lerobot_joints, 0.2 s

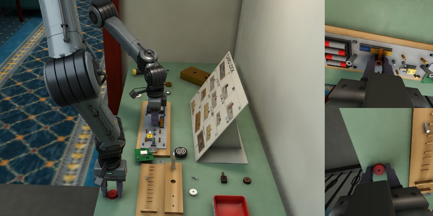R joints 26 52 -105 91 -17 -34 19, 153 -307 16, 0 0 -100, 100 0 0, 38. L joints -3 13 -43 79 -20 -67 62, 275 75 38, 0 0 -100, -1 -100 0, 23. Torso joints 741. Base. Camera 312 -1083 849, -1 84 -54, 100 2 2
{"right_j1.pos": 25.6, "right_j2.pos": 52.0, "right_j3.pos": -105.0, "right_j4.pos": 90.6, "right_j5.pos": -16.6, "right_j6.pos": -34.4, "right_j7.pos": 19.2, "right_grip.pos": 41, "left_j1.pos": -2.6, "left_j2.pos": 13.0, "left_j3.pos": -43.1, "left_j4.pos": 79.4, "left_j5.pos": -19.8, "left_j6.pos": -67.3, "left_j7.pos": 61.9, "left_grip.pos": 24, "t1.pos": 741.3, "forward.pos": 0.0, "left.pos": 0.0, "turn_left.pos": 0.0}

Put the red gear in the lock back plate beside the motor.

{"right_j1.pos": 25.6, "right_j2.pos": 52.0, "right_j3.pos": -105.0, "right_j4.pos": 90.7, "right_j5.pos": -16.6, "right_j6.pos": -34.3, "right_j7.pos": 19.2, "right_grip.pos": 29, "left_j1.pos": -2.6, "left_j2.pos": 13.0, "left_j3.pos": -43.1, "left_j4.pos": 79.4, "left_j5.pos": -19.8, "left_j6.pos": -67.3, "left_j7.pos": 61.9, "left_grip.pos": 24, "t1.pos": 741.3, "forward.pos": 0.0, "left.pos": 0.0, "turn_left.pos": 0.0}
